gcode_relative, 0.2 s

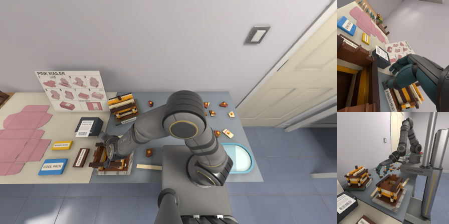R 201 476 164, 27 20 -94, 50 80 32, 27, tips 13 20 105, 18 59 106, 3 59 105. Base. Head 0 58. Camera 8 160 744, 53 0 -85, 0 -100 0

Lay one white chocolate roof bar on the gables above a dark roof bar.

G91 G1 X3.3 Y-0.1 Z-2.0 A-1.2 B-0.1 C6.7 S26.9
